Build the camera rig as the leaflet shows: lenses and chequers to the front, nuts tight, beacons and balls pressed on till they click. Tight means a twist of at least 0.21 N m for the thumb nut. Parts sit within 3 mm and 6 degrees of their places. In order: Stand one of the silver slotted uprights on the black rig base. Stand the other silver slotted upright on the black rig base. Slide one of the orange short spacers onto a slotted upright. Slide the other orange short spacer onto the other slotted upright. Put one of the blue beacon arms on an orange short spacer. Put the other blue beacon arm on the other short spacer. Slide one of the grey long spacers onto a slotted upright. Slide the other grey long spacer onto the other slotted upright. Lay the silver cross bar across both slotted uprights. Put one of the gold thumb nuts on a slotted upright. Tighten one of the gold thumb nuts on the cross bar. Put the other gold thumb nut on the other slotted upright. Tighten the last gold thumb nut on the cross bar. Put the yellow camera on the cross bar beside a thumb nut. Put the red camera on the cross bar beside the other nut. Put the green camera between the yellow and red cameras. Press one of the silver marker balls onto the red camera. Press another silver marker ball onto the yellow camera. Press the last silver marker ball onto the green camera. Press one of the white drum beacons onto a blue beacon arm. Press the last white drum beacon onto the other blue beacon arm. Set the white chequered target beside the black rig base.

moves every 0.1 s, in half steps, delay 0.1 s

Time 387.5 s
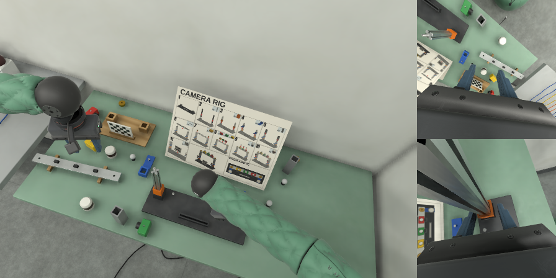C556 R542729320559579482470500405048e580632239 L426671346500600500400500492048e300620342

R471454509 L527562519489510499500
R467458523 L533578523489512499500
R470470539499500498496 L536584527487514500500
R476496558 L536586527487516500500
R481516573500502500500 L538586526487516500500e558550511
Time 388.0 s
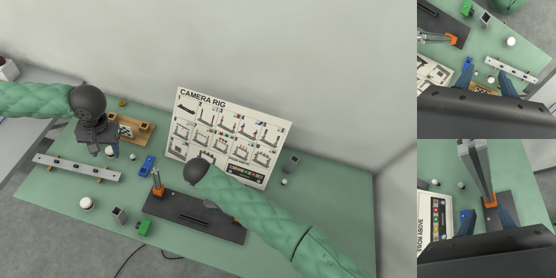C556 R536721326560578482470500404048e578630244 L435689352499599489400499503054e308631344

R483534581499502503506 L538584526487514500500
R487538584 L538584526487514500500
R488542575502500499500 L538588526485514500500
R492538561502500499500 L536584527485514500500e575554504
R493532538 L536584527488514502500e576550501
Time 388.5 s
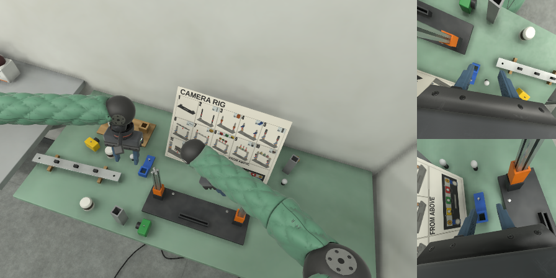C556 R533731347559578480469499405044e567635260 L445712360496597476401500516054e322644346

R496524520 L535582525490514501500e577550499
R498512507 L531578520490512501500e574554496
R498502501 L524566517492510502500e570544495
L514552510494506502500
L506532505
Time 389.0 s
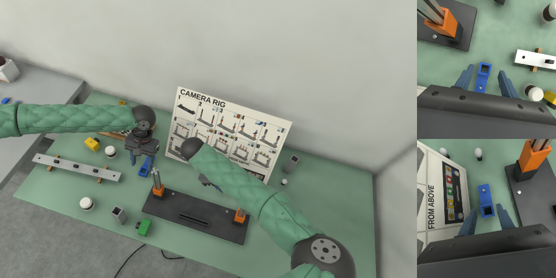C556 R532736351559579480469499405044e562638264 L453733366491594467404500527054e338655346

L499516503
L498506501
hold
hold
hold
R497498499
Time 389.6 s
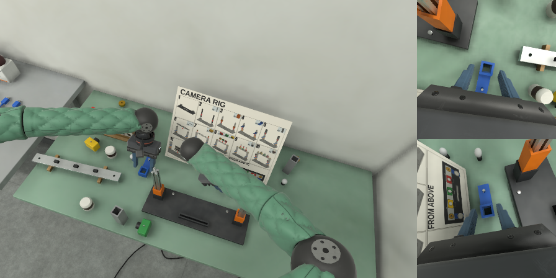C556 R532736351559579481469500405044e562638264 L454737366491594467404500527054e340657345

hold
R497498499 L494496500
hold
hold
L497498499500502500500
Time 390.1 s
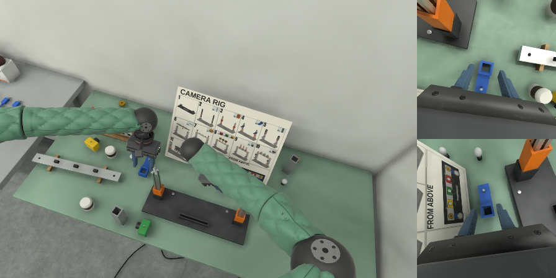C556 R532736351559579481469500405044e562639264 L453736366491594467404500527054e340657345

hold
hold
L497504497
L499512496
L499522498
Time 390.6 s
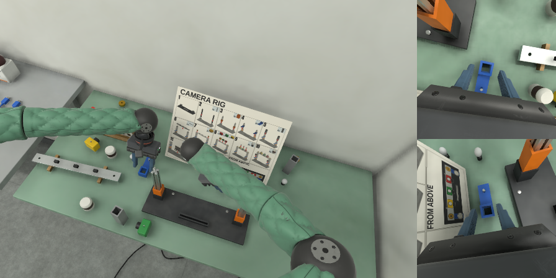C556 R532736351559579481469500405044e562639264 L453737366491594467404500528054e340658345

L500528500
L499524498
L499514496
L497504499
L497500499
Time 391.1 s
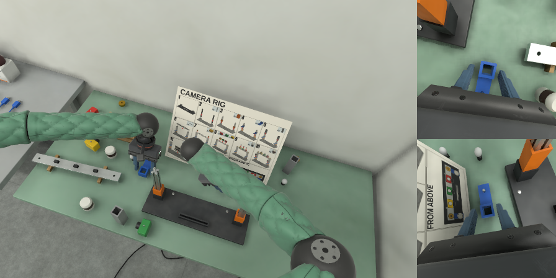C556 R532736351559579481469499405044e562639264 L453743366490594467404500528054e341661344

hold
L497498497500500500466
hold
hold
hold
hold
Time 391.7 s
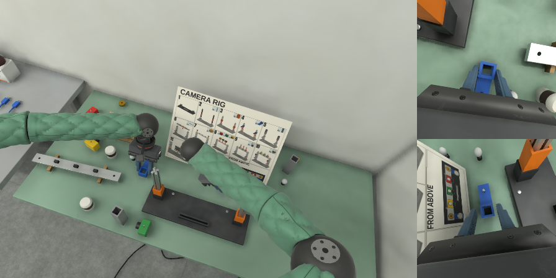C556 R532736351559579481469500405044e562639264 L453744366490594467404500528031e341661344

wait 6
R499494498
hold
hold
hold
R495492497500506500500 L500486500500498500500
R494486495500510500500 L502476499500496500500e515494502
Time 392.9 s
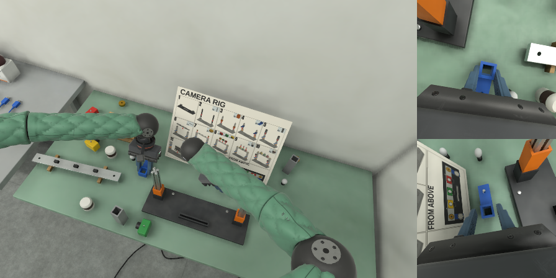C556 R532736351559579481469500405044e563638264 L453744366490594467404500528031e341661344

R494474495501518502500 L501464497502490499500e508488504
R496466495503528501500 L500460494502482499500e499490503
R496458495503536503500 L502456493499474498500e492494500
R496456493503538503500e491496511 L504460492497466499500
R496456493501538504500e484476522 L505464490500464500500
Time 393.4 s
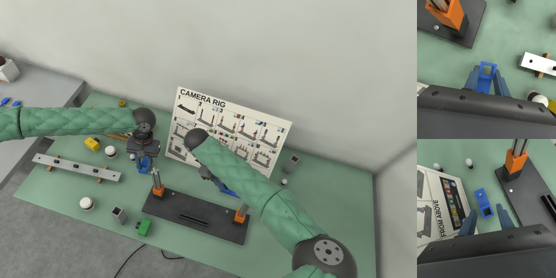C556 R532730350552580471451500413044e563638264 L454736366495594467401500515031e338657345

R496456495501538504500e483470524 L505466490500462500500
R494454495503540503500e484458522 L505464490500460500500
R493458492503540501500e485474519 L505470490500460500500
R494452495503540501500e488476516 L507462489499462498500
R494456495503540503500e490472514 L506464492499462498500
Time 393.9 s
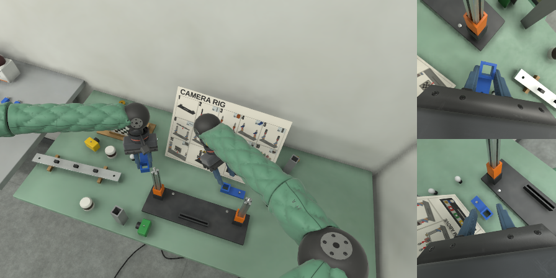C556 R531718349536582455422500438044e562628265 L456726363508594467403500477031e332655345

R494460495503540503500 L503470491498462501500
R495452497504540501500e494486506 L506460494500462500500e504496501
R494462494503540501500e497502503 L505470490500462500500e489504499
R493460498504540501500e499502503 L504466492499462498500e490498501
R493466498504540501500 L504464492499462498500
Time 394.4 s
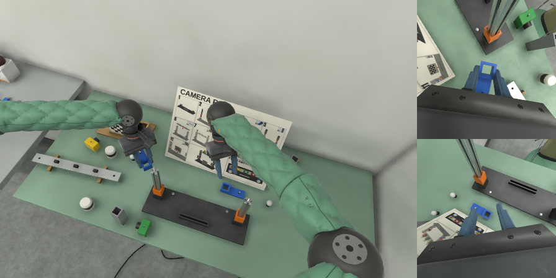C556 R530708348516584449405500470044e564621263 L458719361519594471416500446031e326653345

R495470497504540501500 L504464492500462500500
R495476497503538501500 L504468492500462500500
R493478498503540501500 L504466492500460500500
R493480498504540501500 L504466492500460500500
R496482499504540499500 L504464492500462500500e501490502
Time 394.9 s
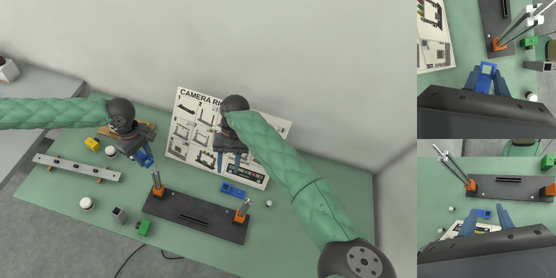C556 R529702348497586449400500505044e568621259 L460710360527594480440500420031e321650345

R497482499504538499500 L504466492500462500500e499484503
R499484498504538499500 L504466492499462498500
R503492497504540499500 L502466493500462500500
R505502496504540499500 L502466493500462500500
R505512496504540499500 L505466494500462500500
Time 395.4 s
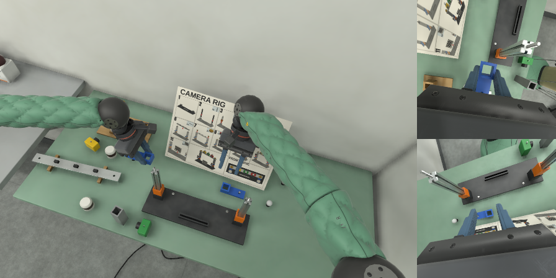C556 R529699348481588456408500539044e572621253 L461702358533594490471500404031e318645345

R504520499504540499500e505514490 L503466495500462500500
R502526499503540497500e505524494 L502466493500462500500
R501526502503540497500e505536490 L500466494500462500500
R498530501503540497500 L501466491500462500500
R498530501503540497500 L504466492500462500500
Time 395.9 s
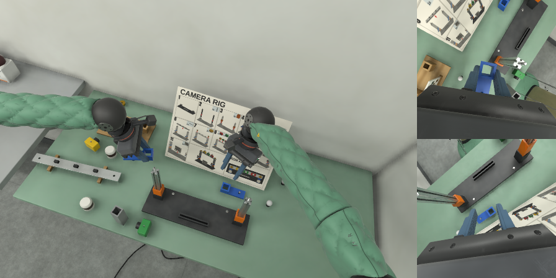C556 R530706348469589468428500569044e576625246 L463694357534594502505500400031e317641346

R500528500503540497500 L503466491500460500500e518484505
R501528502503538497500 L501466491500462500500e518482505
R501528502503538497500 L501466489502462499500
R500530500503540497500 L503468489500462500500
R501528502503540495500 L504472486500462500500
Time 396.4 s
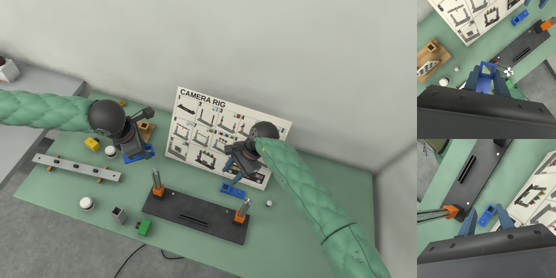C556 R531715349463591482456500590044e580629240 L464686355532594514539500408031e320635347

R503530501501540496500 L505472484500460500500
R503528501501540496500 L506476479500460500500
R502528499501540496500 L508478479500462500500
R501528502501540496500 L507480477500462500500e535490506
R503528501501538496500 L507484475500462500500
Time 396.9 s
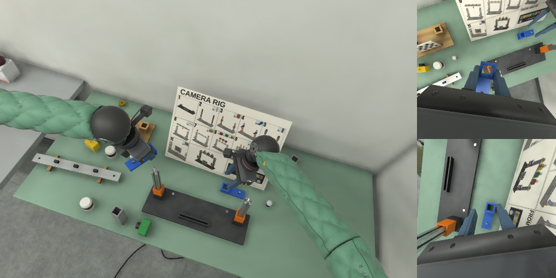C556 R532722350462592495488500599044e582631234 L466681351526594523566500425031e326632348

R503528501501540496500 L508488472500462500500
R504530501501540496500 L508490472500460500500
R503530501501536497500 L508494472500460500500
R502532499501528497500e495512510 L508500472500462500500
R499528498499520498500 L507512477500470500500
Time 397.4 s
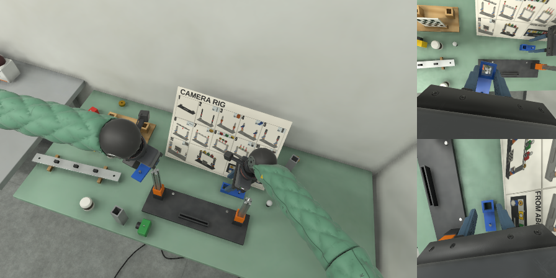C556 R534732350466594509525500597044e584633231 L469679344515594530589500455031e335631349

R499524498499512498500 L505522482500476500500
R498514501 L500528487500484500500e523520499
R497506499 L500530492500490500500e515518500
L499522496
L497514497
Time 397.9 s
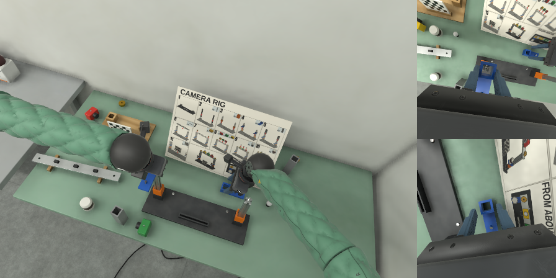C556 R534737351467594511532500595044e583634232 L470686341510594532596500471031e341633349

L497502499
hold
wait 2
L497500499
L497504499
L497508499
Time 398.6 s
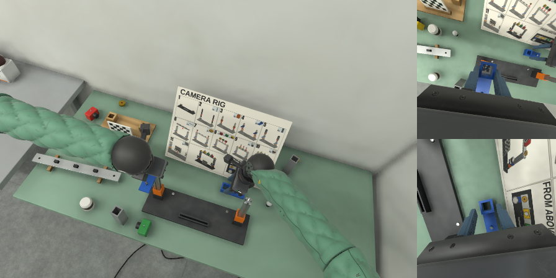C556 R534737350467594511532500595044e583634232 L470687341510594533596500471031e341635349

L497508499
L497508499
L497508499
L497510499
L497510499
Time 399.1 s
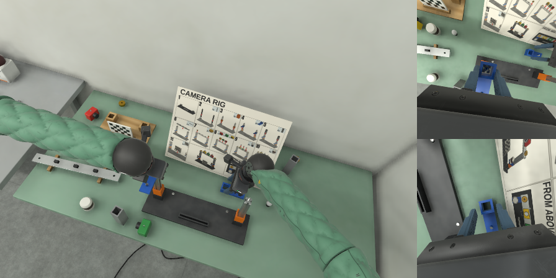C556 R534737350467594511532500595044e583634232 L470690341510594533596500471031e341637349

L497508499
L497506499
hold
hold
L497498497
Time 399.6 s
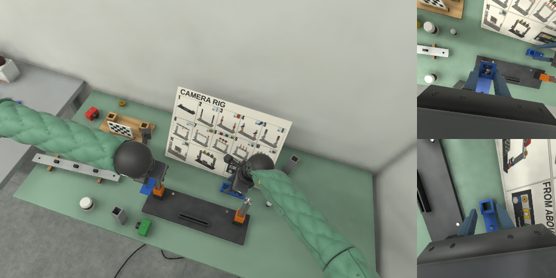C556 R534737350467594511532500595044e583634232 L470693341510594533596500471031e341638348

hold
hold
L498518501506500498508
L498540501511500496500
L498548501521500493500e506522498
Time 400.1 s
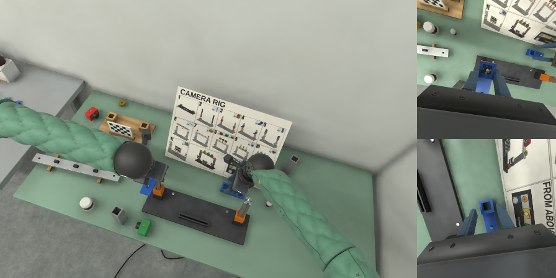C556 R534737350467594511532500595044e583634232 L471694341510594534596500471031e341639348

R497498499 L499540503531500490500
R497506499 L499538503536500489500
R497514499499500498500 L498546501534500489500
R498524501 L498566501523500493500
R498528501 L498578501e508550491
